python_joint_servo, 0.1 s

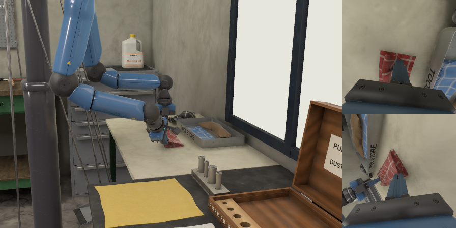R joints 1 -23 97 48 -55 -168, 365 -86 830, 42 60 -68, -39 -56 -73, 2. L joints -13 0 88 0 -88 -86, 425 136 816, 0 0 -100, 99 -15 0, 0. Torso joints 786. Base. Camera -31 -1522 1289, 27 93 -23, 96 -28 1
right.servo_j([0.023, -0.395, 1.699, 0.841, -0.964, -2.937])
right.gripper.move(0.002)
left.servo_j([-0.226, 0.002, 1.531, 0.003, -1.531, -1.497])
left.gripper.move(0.000)
torso.move(0.786)
base.move(0.000, 0.000, 0.000)

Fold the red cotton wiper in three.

right.servo_j([0.020, -0.392, 1.707, 0.827, -0.975, -2.916])
right.gripper.move(0.000)
left.servo_j([-0.226, 0.001, 1.538, 0.003, -1.536, -1.497])
